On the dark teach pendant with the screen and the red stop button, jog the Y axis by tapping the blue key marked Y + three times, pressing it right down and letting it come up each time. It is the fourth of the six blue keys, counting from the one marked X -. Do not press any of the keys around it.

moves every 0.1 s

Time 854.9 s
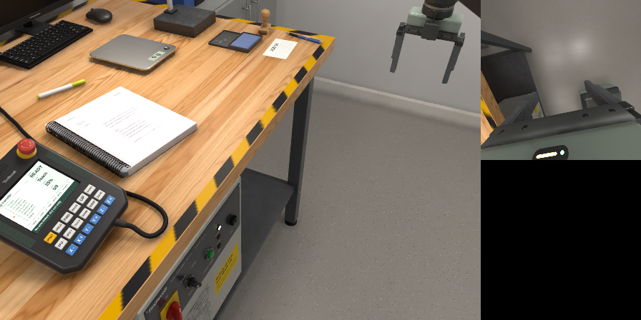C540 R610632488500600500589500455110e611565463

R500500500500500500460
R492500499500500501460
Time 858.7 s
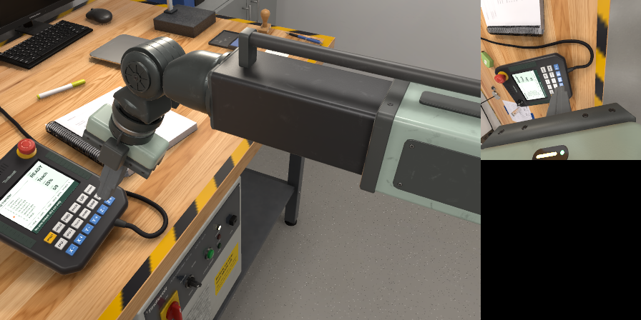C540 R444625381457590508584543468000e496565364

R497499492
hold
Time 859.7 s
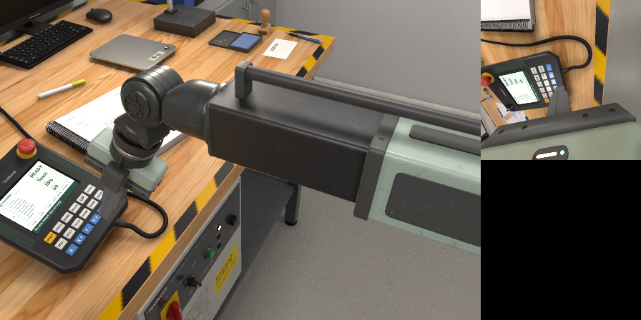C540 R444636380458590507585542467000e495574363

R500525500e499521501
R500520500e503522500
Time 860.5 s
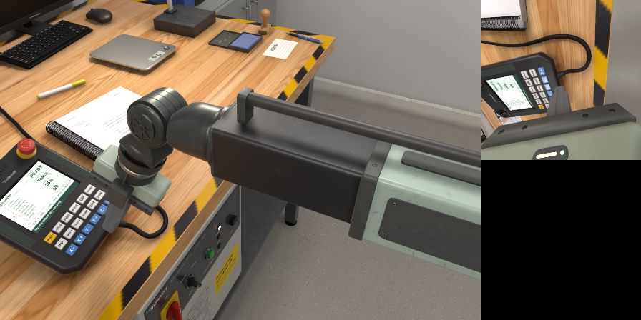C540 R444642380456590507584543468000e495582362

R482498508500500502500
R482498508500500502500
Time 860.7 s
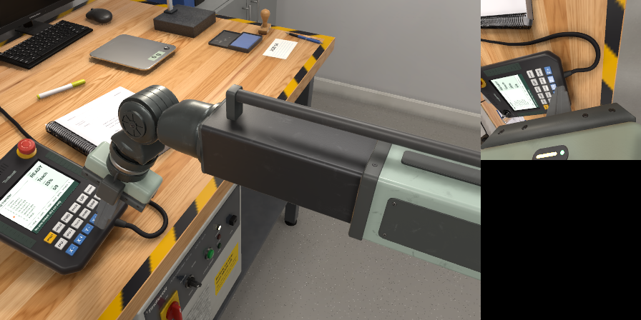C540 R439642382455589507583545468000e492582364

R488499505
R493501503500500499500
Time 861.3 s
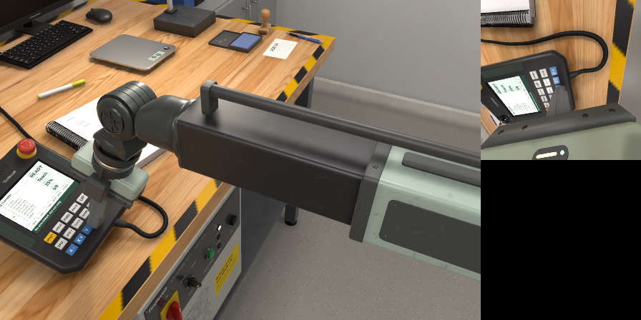C540 R436644383462592507586538467000e484582367

hold
R500499500500500502500
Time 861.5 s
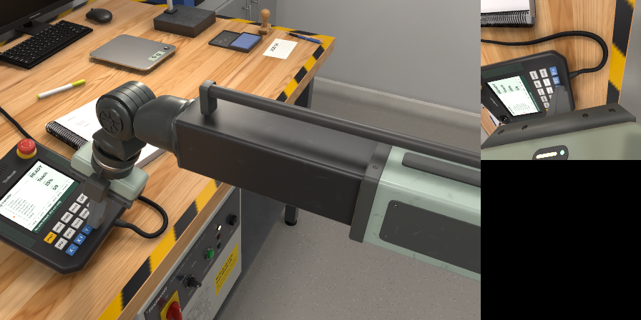C540 R436644383461592507586539467000e484582367

R500497500500500504500
R501494499501500506500
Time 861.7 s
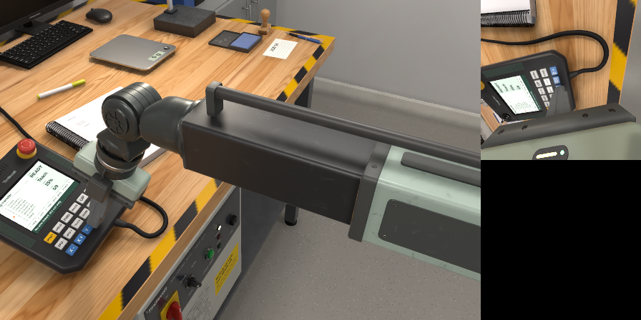C540 R436643383458590507585542467000e486582366

R501494499501500505500
R501499500500500501500
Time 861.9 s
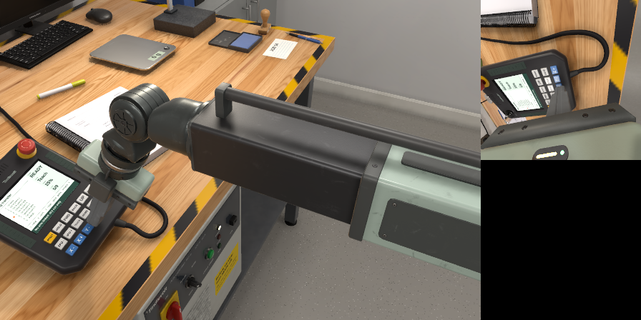C540 R437642383455589508583545468000e489582365

R499503501499500496500
R499506501499500494500
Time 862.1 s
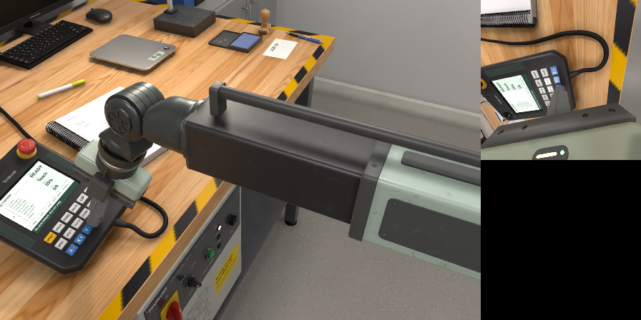C540 R436643383458591507585541467000e487582366

R500505501499500495500
R501503501500500497500
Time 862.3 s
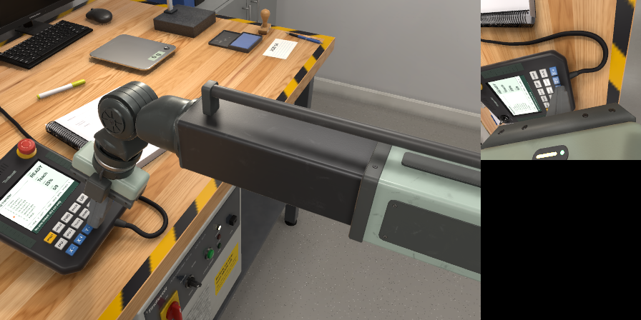C540 R436644383461592507586539467000e485582367

hold
R500499500500500502500
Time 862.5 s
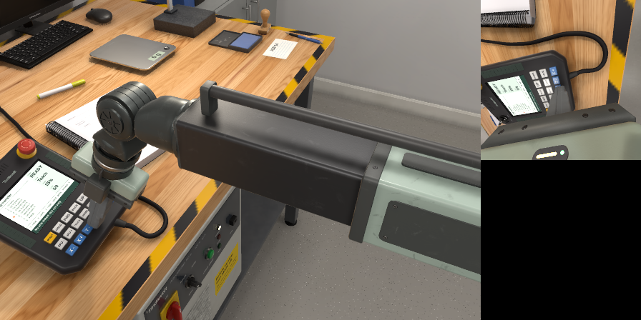C540 R436644383461592507586539467000e484582366

R500497500500500504500
R501495499500500505500
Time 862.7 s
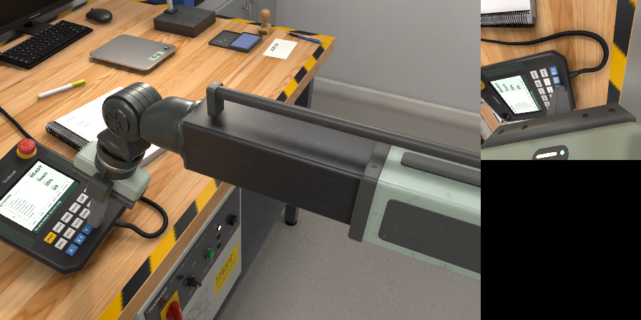C540 R436643383458590507585542468000e486582366

R501494499501500505500
R500498500500500501500
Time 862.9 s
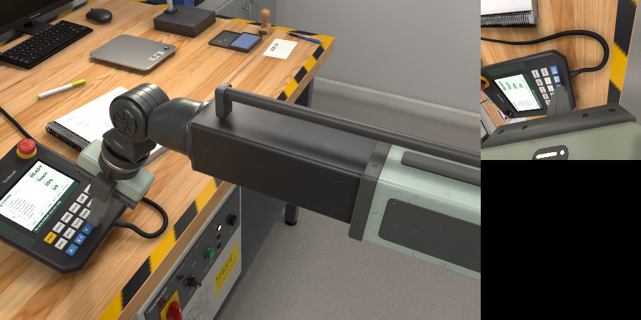C540 R437642383455589508583545468000e489582365

R499503501499500497500
R499506502499500494500
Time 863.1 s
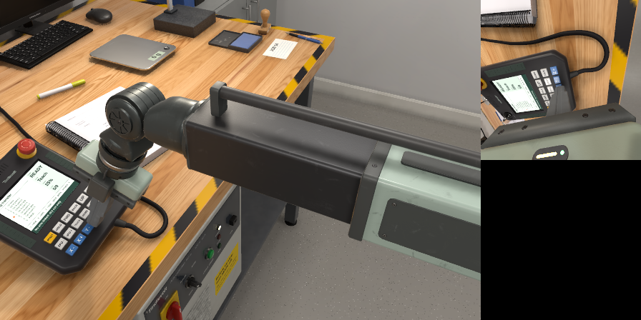C540 R436643383458591507585542467000e487582366

R500505501499500494500
R501503500
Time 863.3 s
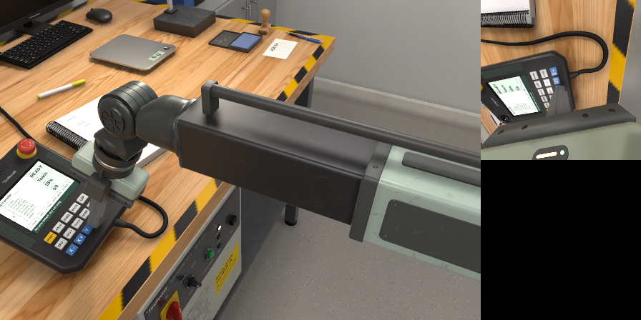C540 R436644383461592506586539467000e484582367

hold
R500499500500500502500
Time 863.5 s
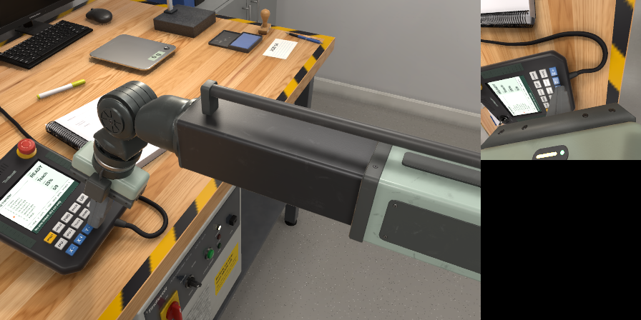C540 R437644383461592507586539467000e484582367

R500497499501500504500
R503494498501500506500
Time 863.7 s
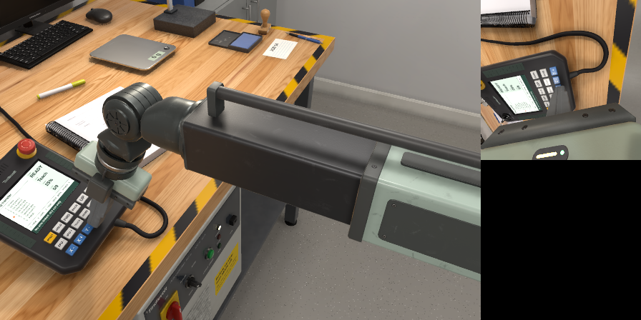C540 R437643383458590507585542468000e486582366

R508492495501500507540
R523493490501500506540
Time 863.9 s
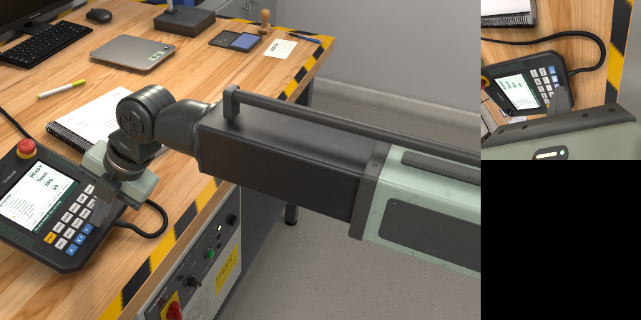C540 R439641382453588508582547468000e491582364

R534494486500500504540
R525496490500500503540
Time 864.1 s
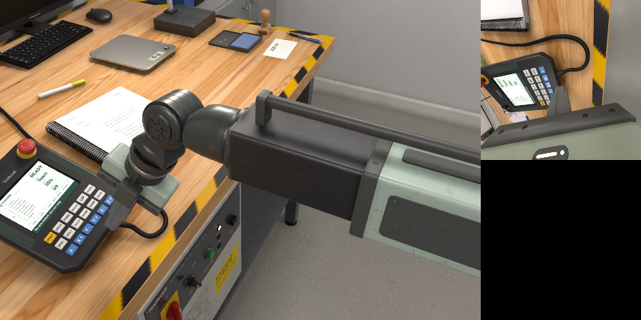C540 R447640378450586508581549468000e500582361

R508499497500500501540
R500501501500500500540
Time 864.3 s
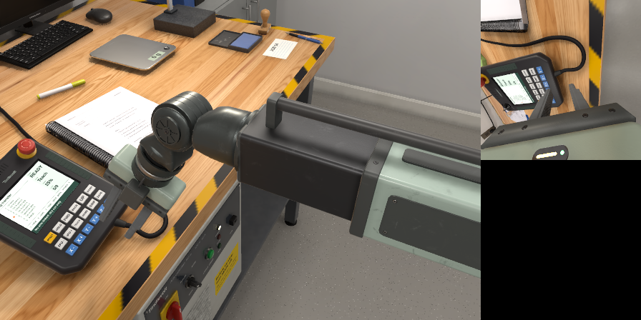C540 R448640378450586508580550468054e503582360

R500500501500500499540
R500500500500500500540
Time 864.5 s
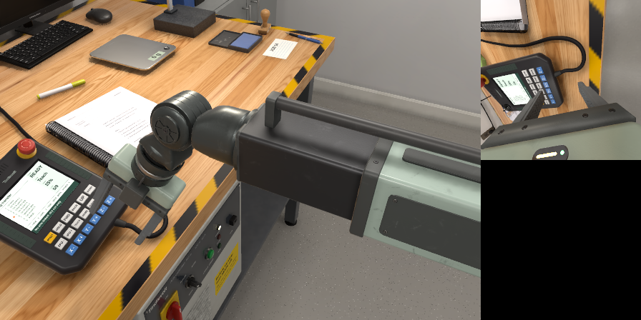C540 R448640378450586508581550468094e503582360

R499500500500500500530
R500500500
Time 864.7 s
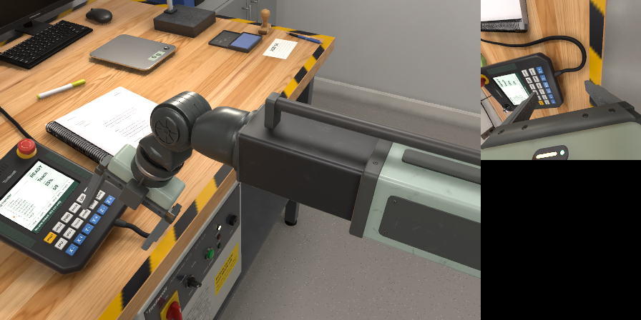C540 R448640378450586508581550468110e503582360

hold
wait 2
R500496500e500495501
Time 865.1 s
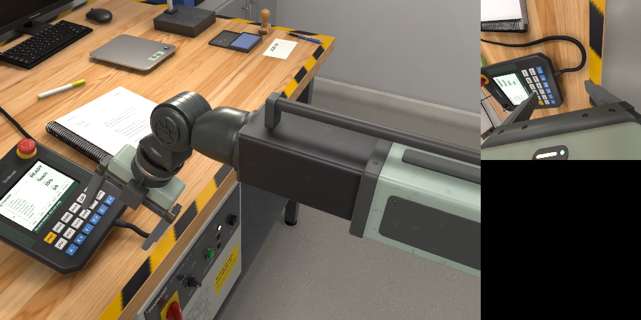C540 R448640378450586508581550468110e503582360

R500489500e500489501
R500481500e501482500
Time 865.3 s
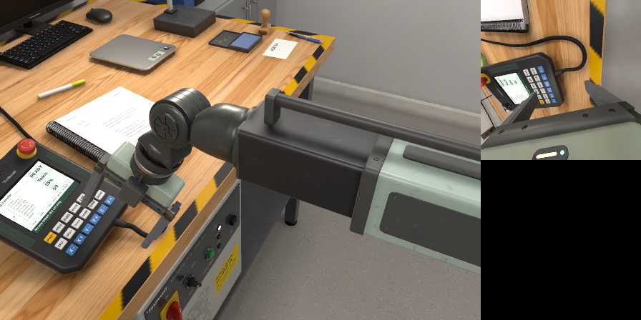C540 R448638378450586508581550468110e503580360

R500475500e503479500
R500471500e505478499
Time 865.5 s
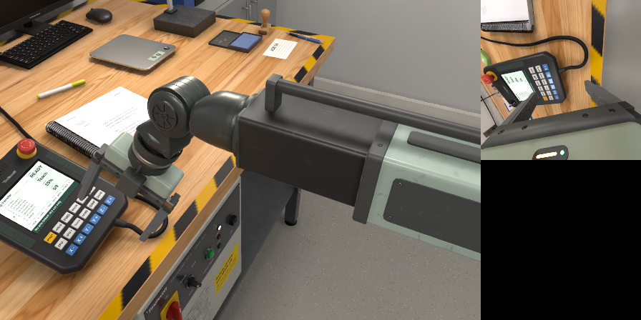C540 R448633378450586508580550468110e503575360

R501472500e504478499
R501474500e502478500
